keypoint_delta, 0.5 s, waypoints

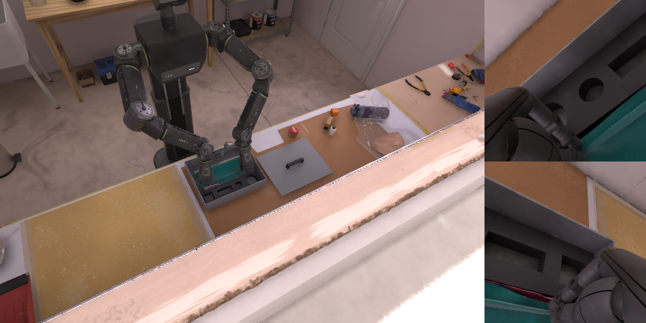R -70 1191 684, 3 98 17, 6 17 -98, 0, tips 12 37 105, 19 41 105, 5 36 105, -11 38 102, -24 40 92. L 86 1191 763, -12 98 13, -49 -17 85, 0, tips 14 -30 106, 19 -42 105, 2 -39 106, -11 -38 102, -24 -40 92. Base. Camera 1248, 6 83 56, 100 -7 0

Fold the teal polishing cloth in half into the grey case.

R500500498500500506500502494t501489500i499511501m500514501r500515501l499518501 L501501499495498507504501491t499505499i500488500m500485500r500487500l499485501 B500500500
